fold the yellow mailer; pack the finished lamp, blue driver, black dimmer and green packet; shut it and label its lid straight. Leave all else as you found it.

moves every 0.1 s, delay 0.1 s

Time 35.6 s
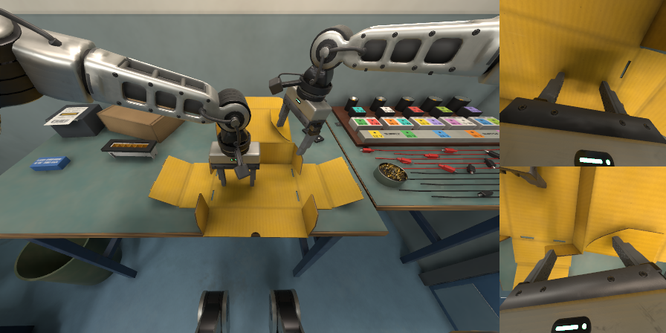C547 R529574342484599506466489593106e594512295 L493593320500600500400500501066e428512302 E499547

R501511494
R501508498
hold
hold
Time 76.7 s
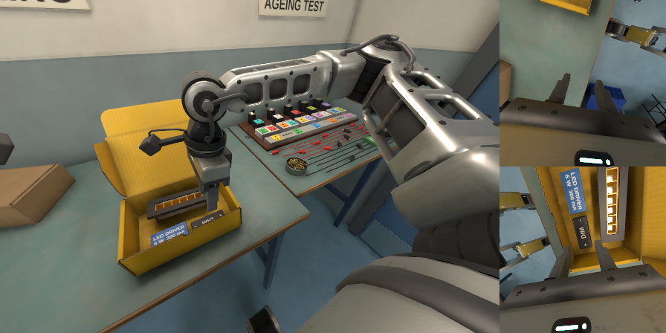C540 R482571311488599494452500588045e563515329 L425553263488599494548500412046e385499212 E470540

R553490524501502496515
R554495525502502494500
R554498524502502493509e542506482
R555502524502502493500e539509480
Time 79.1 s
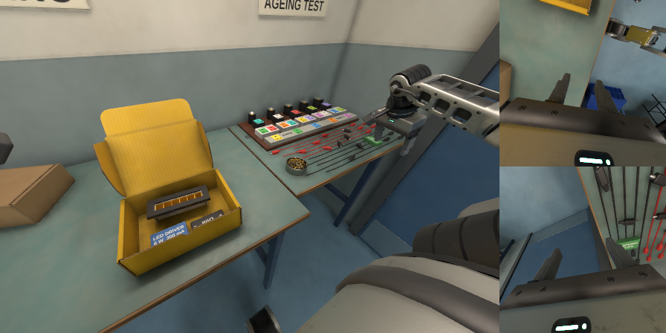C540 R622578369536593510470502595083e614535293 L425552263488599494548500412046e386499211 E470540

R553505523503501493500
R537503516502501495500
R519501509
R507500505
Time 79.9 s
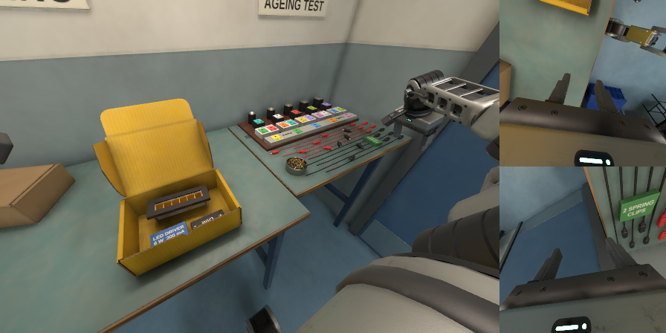C540 R645580378544589512473500596083e609532300 L425552263488599494548500412046e386499211 E470540

B516500506
B532500512
B542501516
B540501516
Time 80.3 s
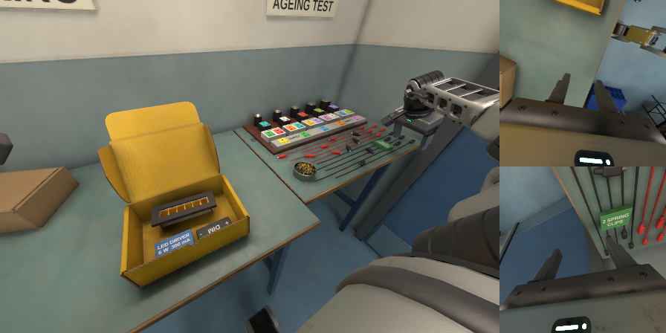C540 R645580378544589512473500596083e609532300 L425552263488599494548500412046e386498211 E470540

B528500511
B512500504
hold
hold
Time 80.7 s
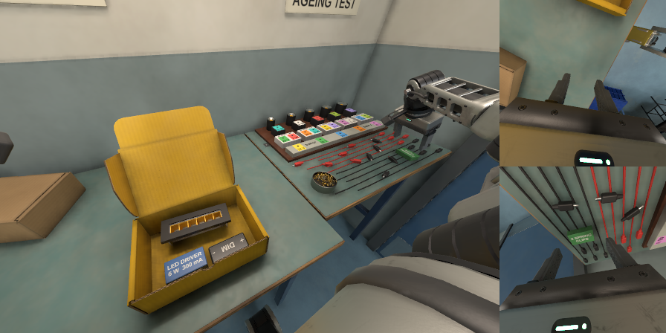C540 R645580378544589512473500596083e609532300 L425552263488599493548500412046e386499211 E470540

hold
R500500501
hold
hold
R501502500
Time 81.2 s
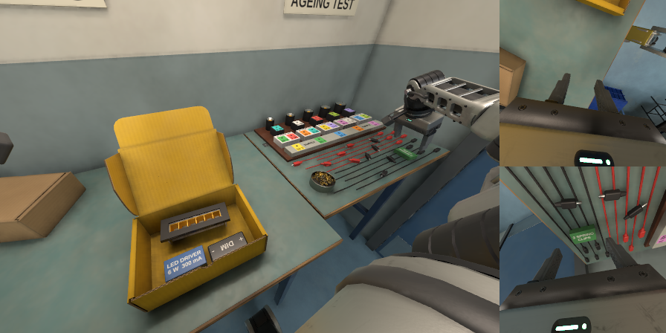C540 R645580378544589512473500596083e609532300 L425552263488599494548500412046e386499211 E470540

R505509501
R509518503500499500500
R510522504500498500500
R510521504500498500500
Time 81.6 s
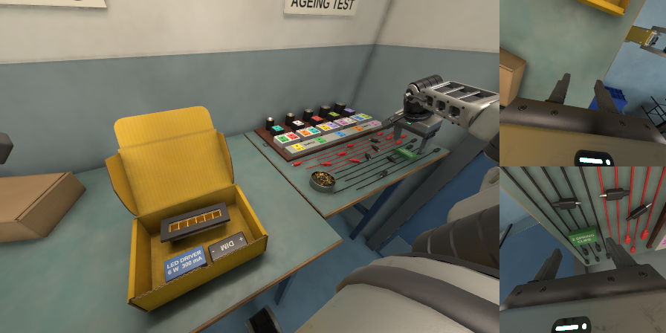C540 R648584379544589512472500596083e608532301 L425552263488599494548500412046e386499211 E470540

R509518503
R507515503
R505510502
R503506501
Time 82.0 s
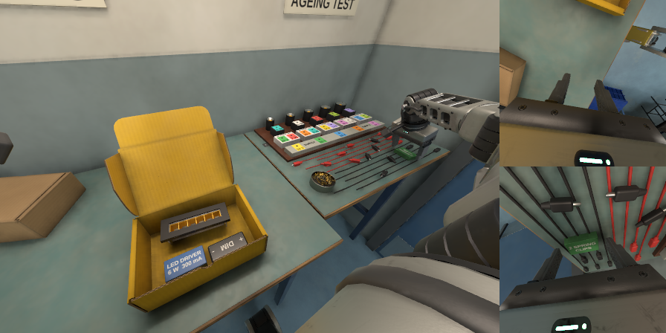C540 R651592380544589513471500596083e606533305 L425552263488599494548500412046e386498211 E470540

hold
R500501500
R499500500500500500496
hold
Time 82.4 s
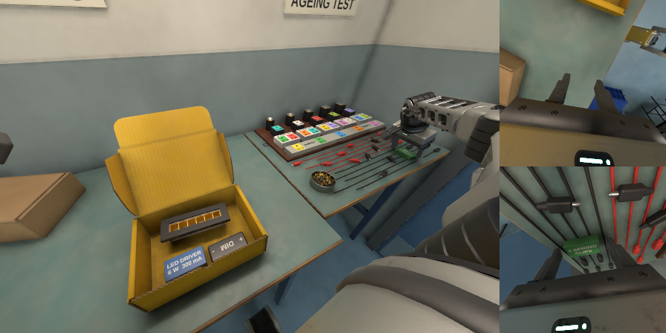C540 R652594380544589513471500596083e605534306 L425552263488599494548500412046e386499211 E470540

R500500500
R500501500500500500496
hold
R500500500500500500496
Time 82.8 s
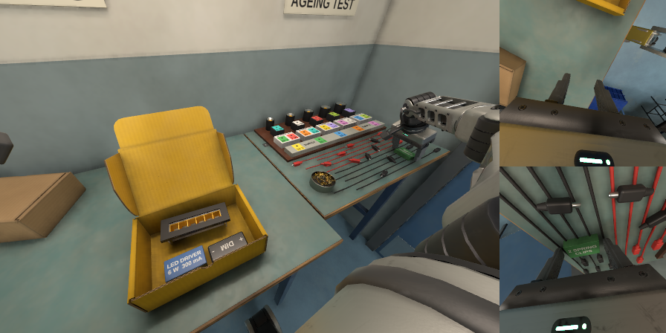C540 R652594380544589513471500596075e605534306 L425552263488599494548500412046e386499211 E470540

hold
R500500500500500500496
hold
R500500500500500500496
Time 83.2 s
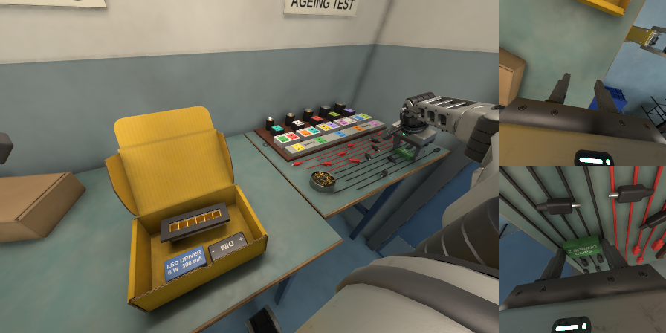C540 R652594380544589513471500596067e605534306 L425552263488599494548500412046e386499211 E470540

hold
R500500500500500500496
hold
R500500500500500500496
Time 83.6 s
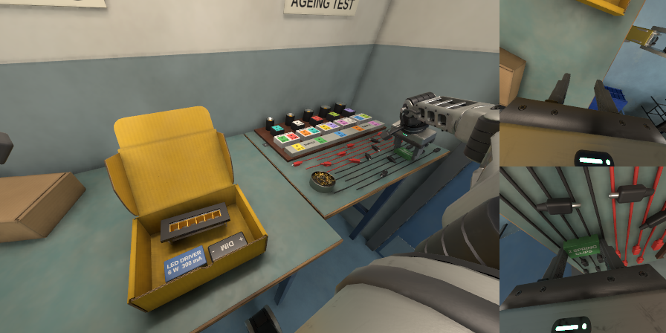C540 R652594380544589513471500596059e605534306 L425552263488599494548500412046e386499211 E470540

hold
hold
R500500500500500500506
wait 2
R494474498
R485451496500499501500
R469455493500497501500
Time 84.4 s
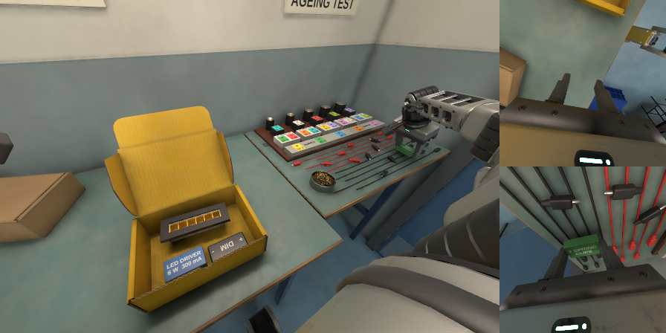C540 R649583380543589514470500595059e608532302 L425552263488599493548500412046e386498211 E470540

R452472491500495500500
R442483491500490499500
R439489490500486500500
R438493490499484500500
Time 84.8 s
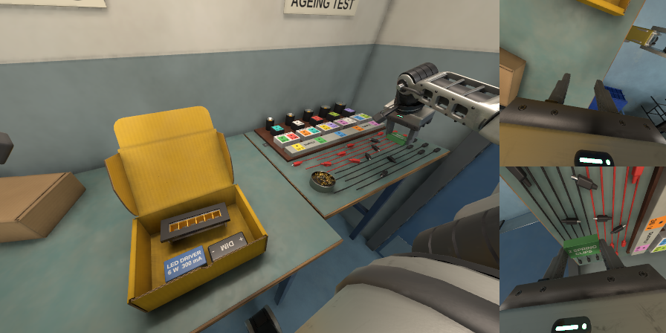C540 R626574376541589521456499590059e613533294 L425552263488599493548500412046e386499211 E470540

R437493490499484500500
R436493491499484501500
R437493491499484501500
R437493490499484501500
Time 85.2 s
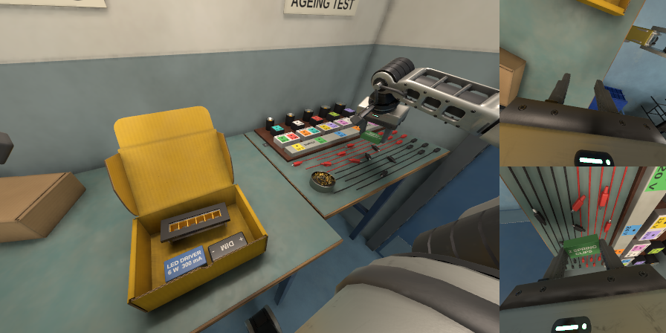C540 R602571373536589528439500579059e614533293 L425552263488599493548500412046e386499211 E470540

R436493490500483501500
R437493491500484500500
R437493491499484500500
R437493491499484500500
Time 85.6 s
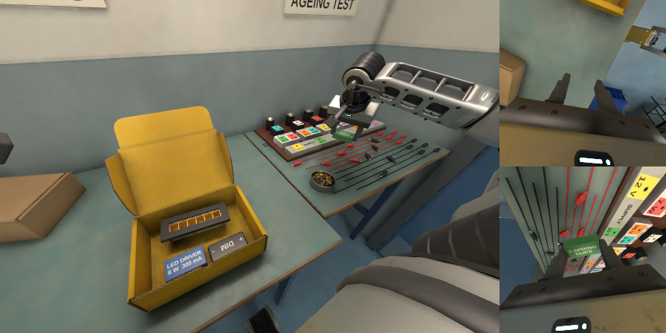C540 R574567369528589536421500562059e611532298 L425552263488599493548500412046e386499211 E470540

R441493491500485500500e482489522 Le500500500
R459495493500490500500
R479497496
R493501499
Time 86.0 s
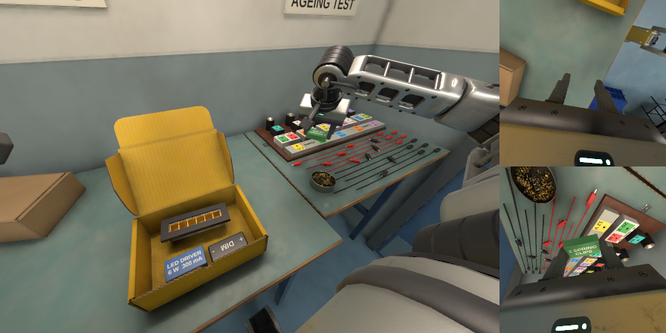C540 R553565365522589541411500547059e604528307 L425552263488599494548500412046e386498211 E470540

R498500500
hold
R500500500
E502500
E517500
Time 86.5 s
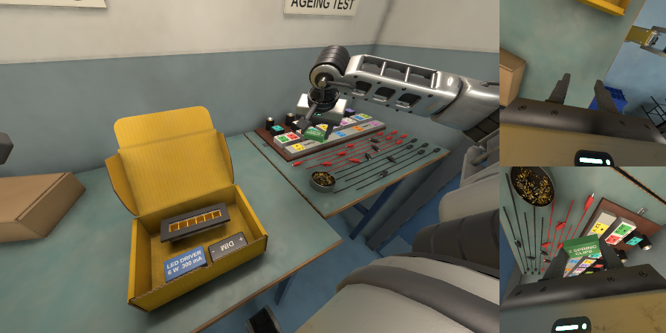C540 R552565365522589541412500547059e603528308 L425552263488599494548500412046e386499211 E470540

E545499
E579497
E608496
E627495
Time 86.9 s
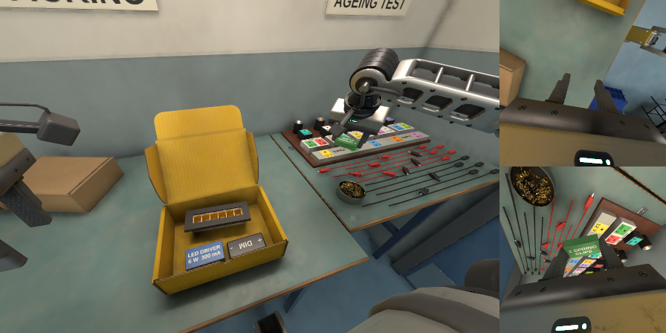C539 R580565351530589535424500564059e617528285 L434553279486599496528500404046e385499236 E482540

E630495
E619495
E593496
E558498
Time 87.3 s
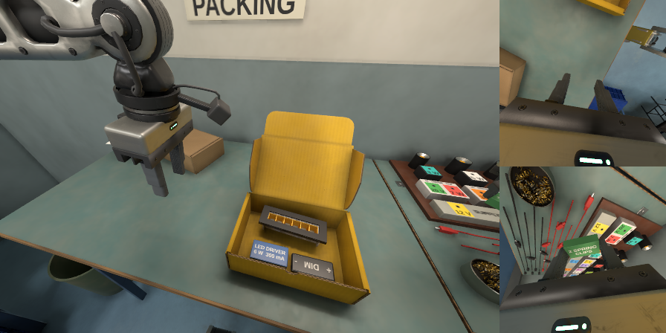C538 R632565292543589515468500595059e630528216 L470553306487599504474500403046e406499295 E514538

hold
hold
hold
hold
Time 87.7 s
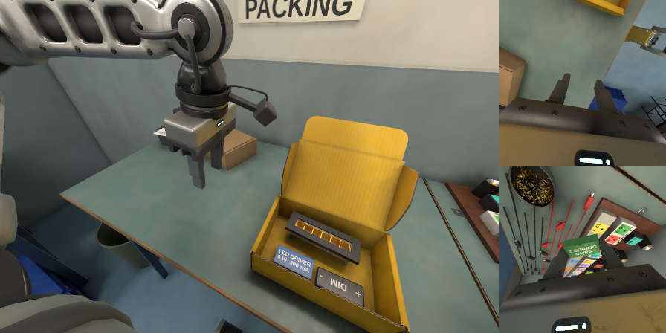C538 R640566272545589508482500598059e627528198 L481553310487599506461500408046e416499308 E522538

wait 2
B499500499
B492500493
B480500479
R500499498 B465501464
R500499497 B453502451
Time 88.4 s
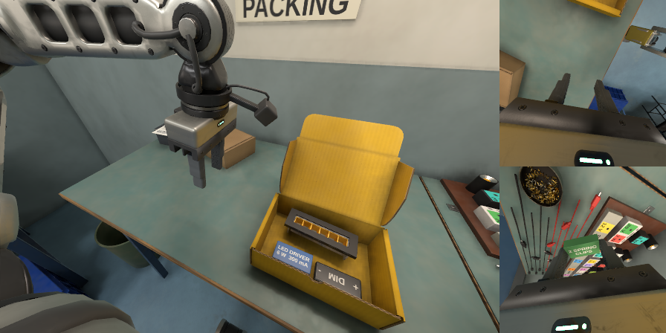C538 R640566272545589508482501598059e627528197 L482553309487599505461500408046e416499307 E522538

R500499498 L500499499 B445503444
R500499499 B443503441
B445503443
B452502450
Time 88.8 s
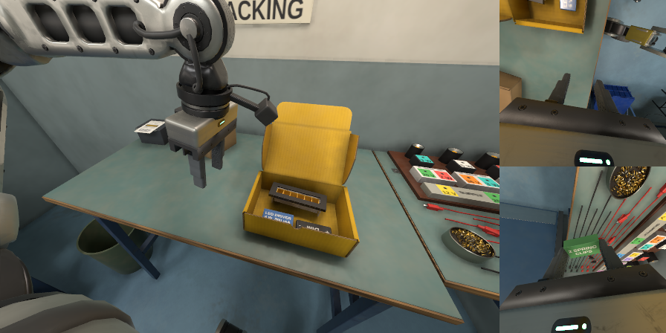C538 R641565272545589508482500598059e627528197 L482553310487599506461500408046e417499308 E522538

B463502461
L500501501 B477501475
hold
R500501503 L500501501
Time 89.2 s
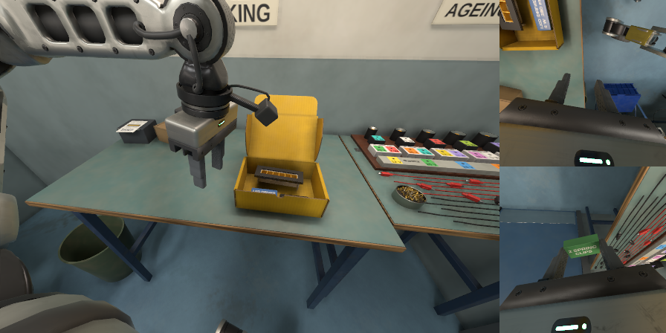C538 R641565272545589509482500598059e627529197 L482553310487599506461501408046e417499309 E522538

hold
hold
hold
hold
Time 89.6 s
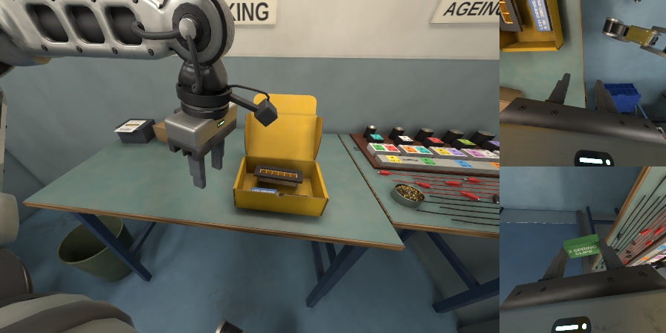C538 R640565272545589508482500598059e627528197 L482553310487599506461500408046e417499308 E522538

R497500502500499500500
R479501514500492500500
R460502528500484500500
R452502534500481500500
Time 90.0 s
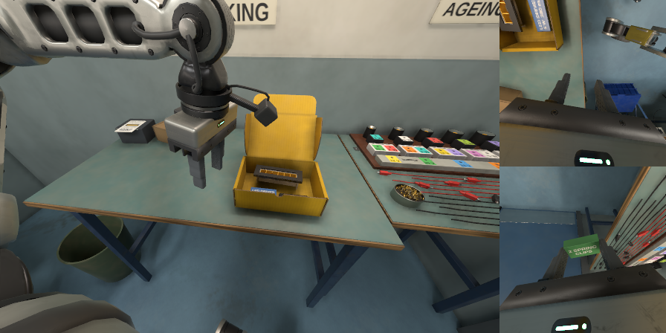C538 R634566276544589512474500597059e627527202 L482553310487599506461500408046e416499308 E522538

R451502534500481500500
R451503533500481501500
R451502533500481501500e496489536
R451502534500480500500
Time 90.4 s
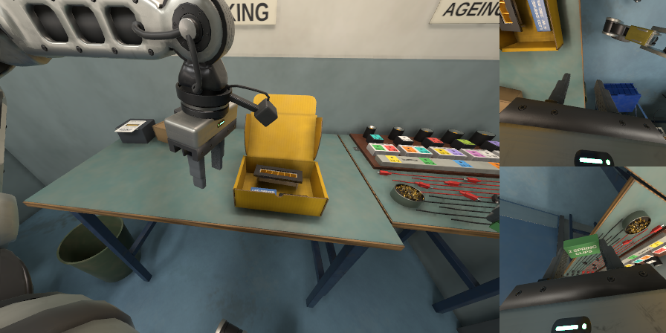C538 R616567289540589522450501587059e627525214 L482553309487599506461500408046e417499308 E522538

R452502534500480500500
R452503533500481501500
R452502533501481501500
R451502534501481500500
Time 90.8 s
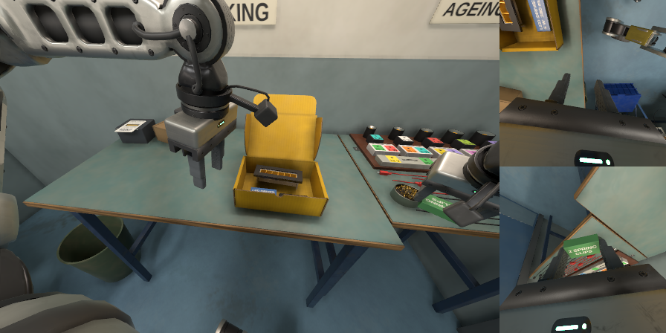C538 R594568304532589533427501569059e623522231 L482553309487599506461500408046e417499308 E522538

R451502533500481500500e481495538
R451503532500481500500
R450502530500481501500
R447501525500480501500
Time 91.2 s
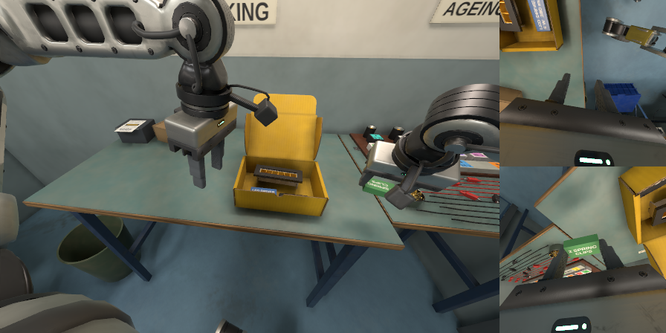C538 R570569321519589541409501542059e612520253 L482553309487599506461500408046e417499308 E522538

R445501519501481500500
R444500514501485500500
R444502510500489501500
R453514507500494500500
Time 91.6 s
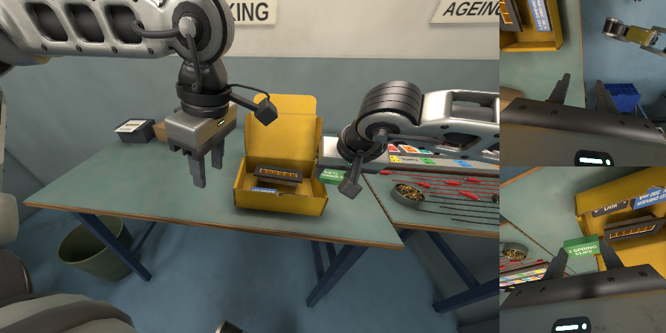C538 R545569329508589545402500517059e600520266 L482553310487599506461500408046e417499308 E522538

R466527505
R482531502
R495530500
R500528500
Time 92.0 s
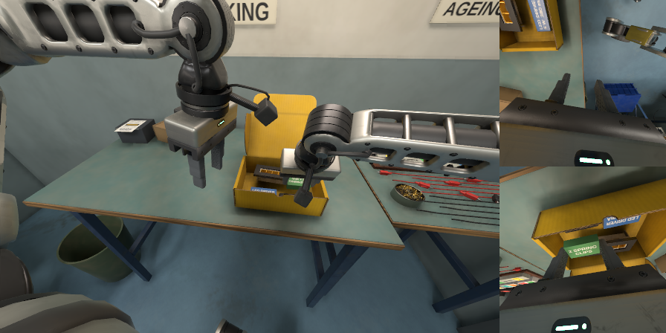C538 R533580330507589545401501514059e593526272 L482553309487599506461500408046e417499308 E522538

R501526500
R501518500
R500510500500500501510
R500504500500500500508
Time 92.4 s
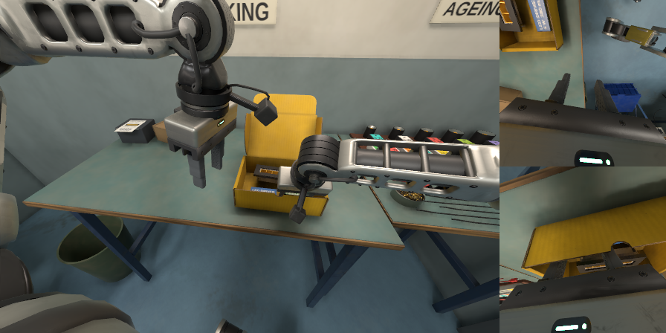C538 R533590330507589545401500514059e593530272 L482553309487599506461500408046e417499308 E522538

R501501500
R500499500500500500500
hold
hold
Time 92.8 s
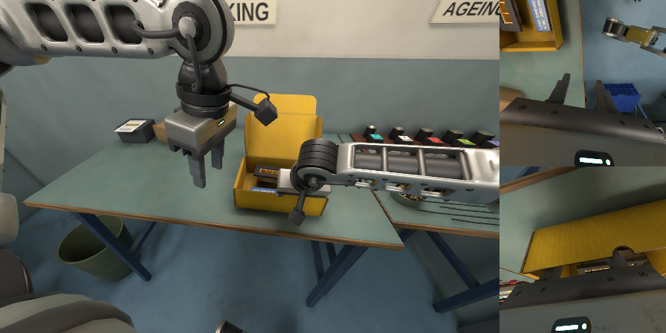C538 R533590330507589545401500514067e593530272 L482553310487599506461500408046e417499308 E522538

hold
R501486500 L511495520503498498514
R501471499 L523491539506496497529
R504459498 L527489546507496496500e522494508
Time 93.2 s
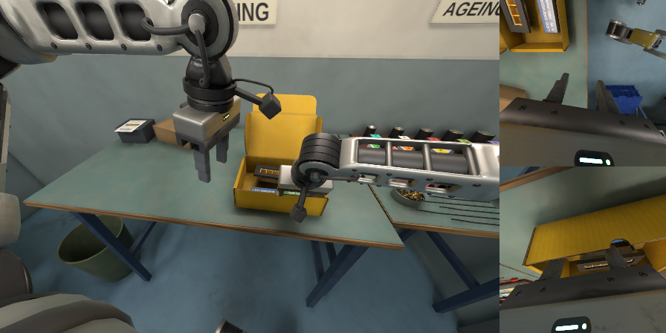C538 R533586330507589545401500514067e593529272 L485551315489599508463504407066e418499309 E522538

R510456495 L527489547507496496514e522494507
R525466487498501501500 L526489547507496496500e523495507
R541481481496503502500 L527490547507496496514
R548489478494505503500 L527489547508496495500
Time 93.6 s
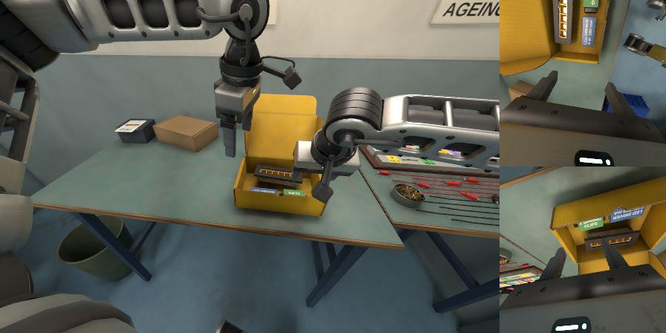C538 R541570326506590543401499515067e598521267 L497547336494598517469515406102e428497312 E522538

R548492477492506503500 L527489547508496495500
R547492477492507504500 L527489547507496495500
R548492476492507504500 L527489547507496495500
R549492476491507503500e522499465 L527489547507496495500
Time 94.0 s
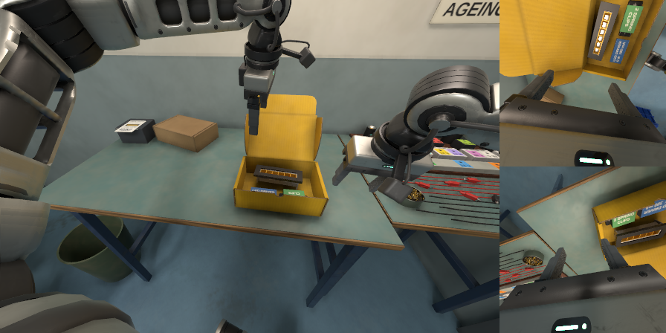C538 R562567316504594533403496525067e613520252 L508542356499596527477526406103e440497315 E522538

R548492477491507502500e518499467 L526489547507496495500
R548492478491507502500e516500467 L526489548507496495500
R545492479492507502500e512499471 L525489545507497495500
R532495485495504502500e508501479 L519492531505498497500
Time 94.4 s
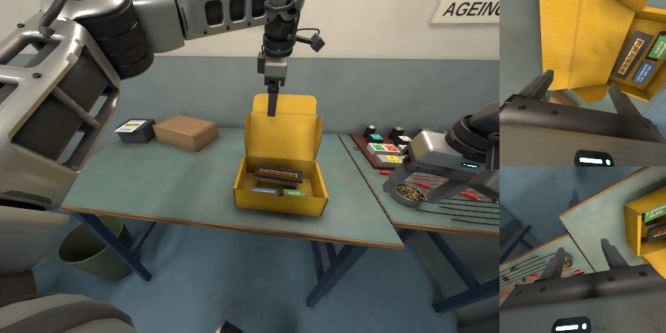C538 R584563306503598520407496535067e621520237 L520538376504593535485536408103e456499317 E522538

R516497492 L510496517
R506499497 L504498507
L501499502501500499500
R500500500
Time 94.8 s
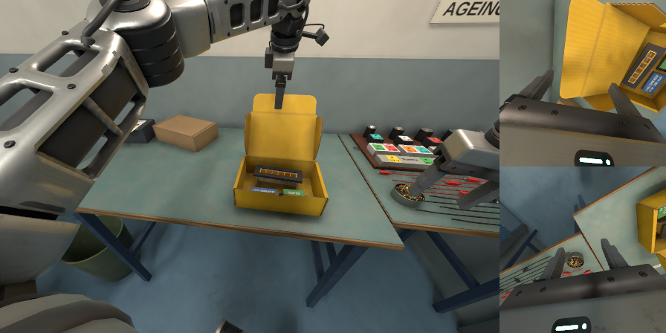C538 R590561302502598517407495537067e623521231 L524536383505592538486538409103e467502316 E522538

hold
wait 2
R500500501
hold
hold
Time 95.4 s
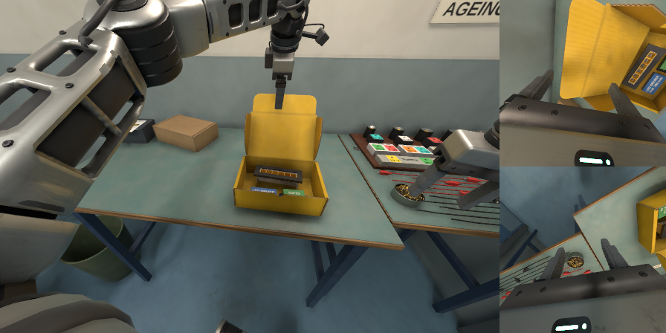C538 R590561303502598517407495537067e623521231 L524536383506592539487539409103e466502317 E522538

hold
L501513507
L502527514
L503534516
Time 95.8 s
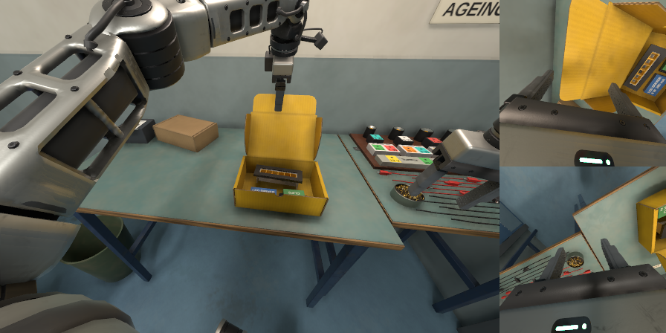C538 R590561303502598517407495537067e623521231 L524540385506592539487539409103e467503317 E522538

L502530514
L500517502
L498504490500500500476
L498491489502500500500
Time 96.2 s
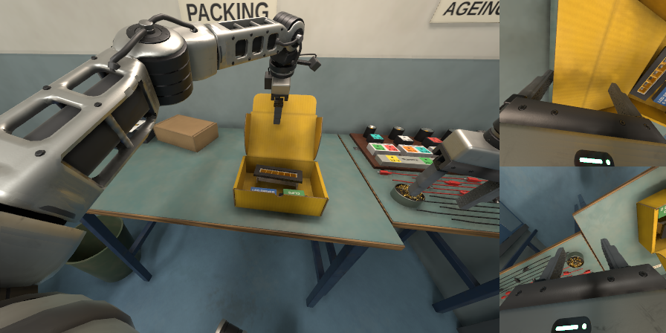C538 R590561303502598517407495537067e623521231 L525550387506592538487539409103e468509319 E522538

L499484492504500500460
L500486492505500500470e487486496
L499491490505500500465e486487497
L499494484499500500500e491491497
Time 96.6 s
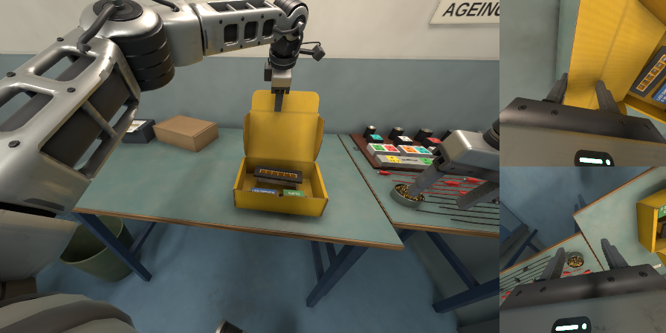C538 R590562303502598517407495537067e623521231 L524541385507588547488547413039e463504318 E522538

L498503479492500502490
L498508485498500501485
L500509495508500499481
L500508500512500498500
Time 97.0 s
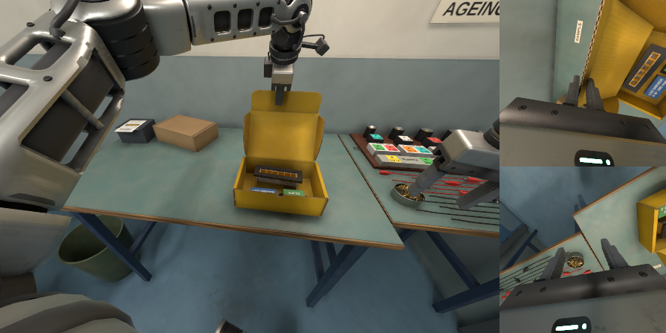C538 R590561303502598517407495537067e623521231 L523540379507588547487547413004e459500317 E522538

L500505502514500498500
L500507502515500498500
L500509502515500498500
L500511503514500498500
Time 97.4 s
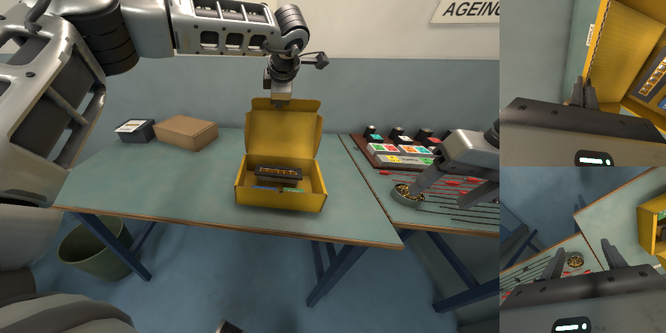C538 R590561303502598517407495537067e623521231 L523543379509575565490566425002e452498317 E522538

L500512502514500498500
L500513503513500498500
L500514504512500499500
L500515505512500499500
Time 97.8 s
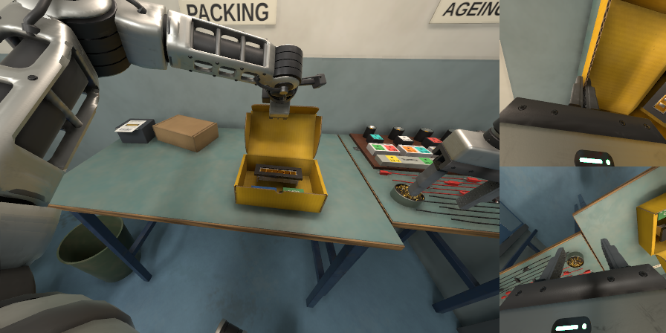C538 R590561303502598517407495537067e623521231 L524547381512556582492583444002e450499317 E522538

L500515504511500499500
L501516506506500499500
L501517508
L500513505
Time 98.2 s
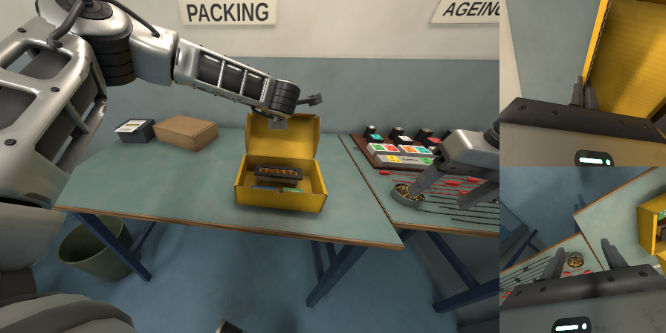C538 R590561303502598517407495537067e623521231 L524552385513545588494589455002e451503319 E522538

hold
hold
L499503503494500501540e501497499
L499501507490500502540
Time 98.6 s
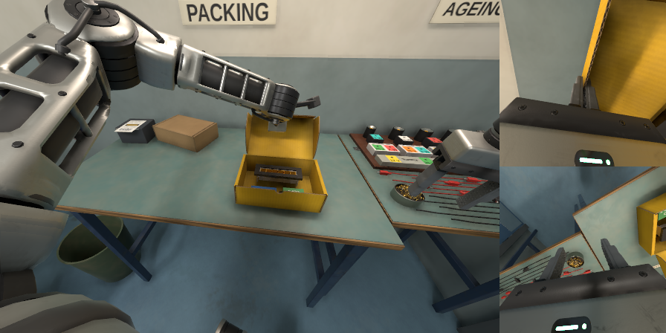C538 R590561303502598517407495537067e623521231 L524553385513546588494589454002e451503319 E522538

L497500501488500502540
L498502492486500502540
L497503488485500502540
L498502488486500502522
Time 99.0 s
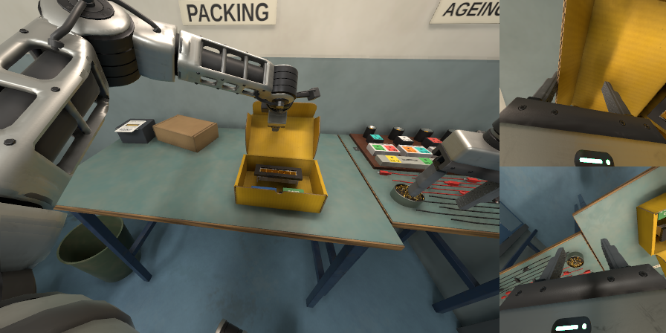C538 R590562303502598517407495537067e623521231 L523554384511563577491578438087e452502319 E522538

L499501491486500502500
L499501494486500502509
L500502496486500502500
L500501497487500502500
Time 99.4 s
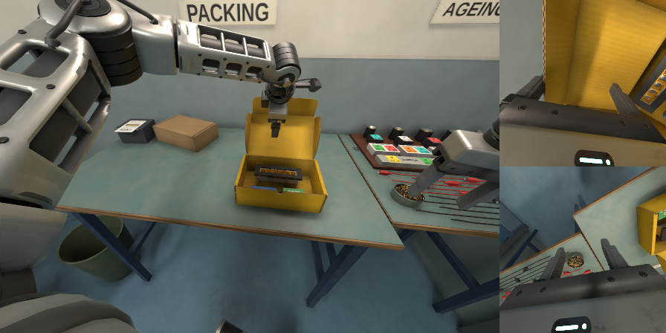C538 R590562303502598517407495537067e623521231 L523554380508580560489561421108e452502319 E522538

L500502499488500501500
L500504502488500501500
L501505505488500502500
L501507506489500502500
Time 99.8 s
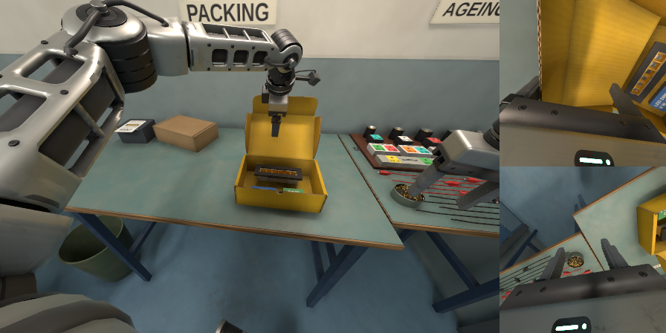C538 R590562303502598517407496537067e623521231 L523556381506590544487544411108e458506320 E522538

L501514507494500501500
L501521508498500500500
L500515501
L499503489
